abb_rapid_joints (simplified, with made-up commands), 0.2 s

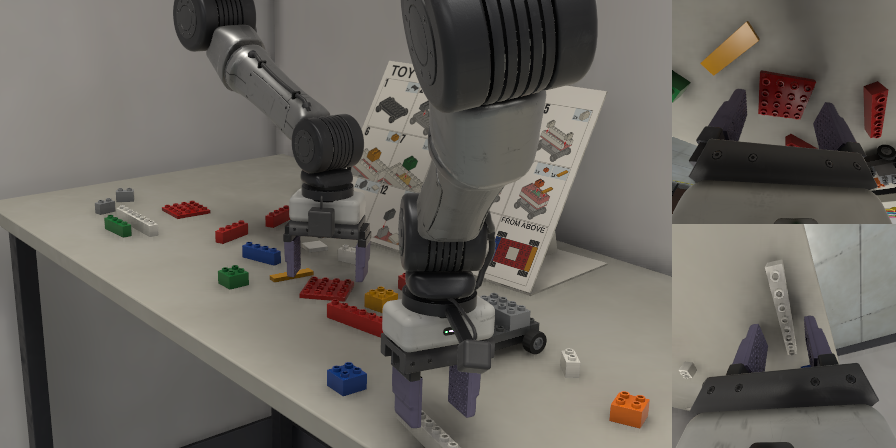R joints 15 54 -94 108 14 -54 -21, 135 -275 45, 0 0 -100, -97 -26 0, 48. L joints -20 32 -56 107 0 -70 -48, 84 152 36, 0 0 -100, 94 -34 0, 84. Torso joints 571. Base. Camera -76 -1112 488, 13 95 -29, 99 -13 0
T_ROB_R: MoveAbsJ [15.0,54.2,-94.2,108.2,14.4,-54.3,-20.9], v10, fine, tool0;
T_ROB_R: g_MoveTo 47.6;
T_ROB_L: MoveAbsJ [-19.9,32.0,-55.9,106.8,-0.2,-69.6,-48.1], v10, fine, tool0;
T_ROB_L: g_MoveTo 84.0;
Set_torso [570.9];
Set_base [0.0,0.0,0.0];

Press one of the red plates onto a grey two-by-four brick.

T_ROB_L: MoveAbsJ [-19.4,31.2,-56.1,104.1,-0.3,-67.9,-48.2], v80, fine, tool0;
Set_base [-0.1,0.2,0.0];
